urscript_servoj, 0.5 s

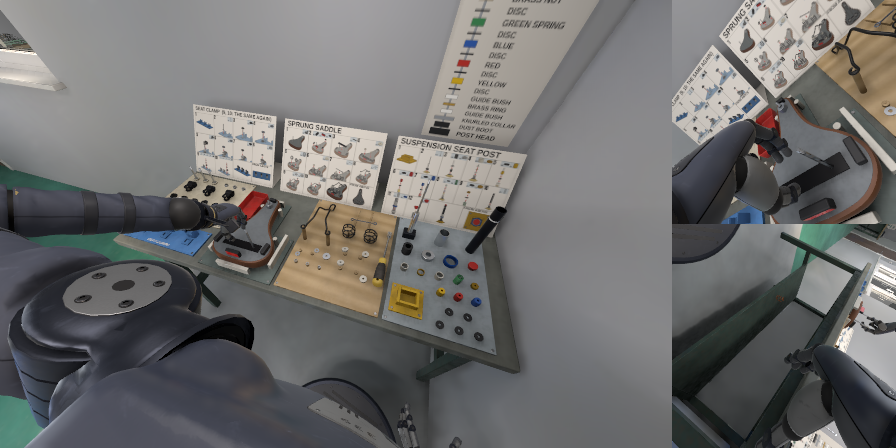R joints -50 12 -5 100 125 -31 135, 229 -163 702, 95 -2 -30, -5 97 -22, 96, tips 15 -12 123, 21 106 124, 4 106 125, -13 107 122, -28 104 102. L joints 58 111 -97 121 28 -30 69, 334 540 906, 1 10 -99, -95 -30 -4, 35, tips 15 -22 124, 24 -71 125, 6 -71 126, -10 -41 61, -22 -40 54. Torso joints 739. Head 32 49. Camera 117 41 1448, 56 35 -75, 52 -85 0
servoj([-0.8729, 0.2074, -0.0877, 1.7380, 2.1846, -0.5442, 2.3504]) # right
rq_move(0) # right
set_thumb([0.015, -0.012, 0.123]) # right
set_index([0.021, 0.106, 0.124]) # right
set_middle([0.004, 0.106, 0.125]) # right
set_ring([-0.013, 0.107, 0.122]) # right
set_little([-0.028, 0.104, 0.102]) # right
servoj([1.0205, 1.9289, -1.7008, 2.1120, 0.4824, -0.5186, 1.2124]) # left
rq_move(163) # left
set_thumb([0.015, -0.022, 0.124]) # left
set_index([0.024, -0.071, 0.125]) # left
set_middle([0.006, -0.071, 0.126]) # left
set_ring([-0.010, -0.041, 0.061]) # left
set_little([-0.022, -0.040, 0.054]) # left
set_torso([0.739])
set_head([0.5509, 0.8494])

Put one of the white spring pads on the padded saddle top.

servoj([0.9359, 2.0201, -1.5111, 2.1718, 0.7131, -0.5346, 1.0456]) # left
set_index([0.023, -0.071, 0.125]) # left
set_middle([0.006, -0.072, 0.125]) # left
set_ring([-0.010, -0.041, 0.065]) # left
set_little([-0.021, -0.039, 0.059]) # left
